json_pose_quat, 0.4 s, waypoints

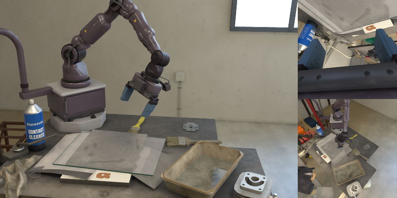R 411 20 199, -23 -40 -89, 94 16 -31, 94. Camera 1300 -621 616, -74 58 -34, 62 79 0
{"arm": {"position": [0.411, 0.020, 0.199], "rotation": [0.038, 0.603, 0.762, -0.235], "gripper": 0.094}}

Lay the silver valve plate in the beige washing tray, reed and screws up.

{"arm": {"position": [0.415, 0.105, 0.159], "rotation": [-0.010, 0.134, 0.937, -0.323]}}
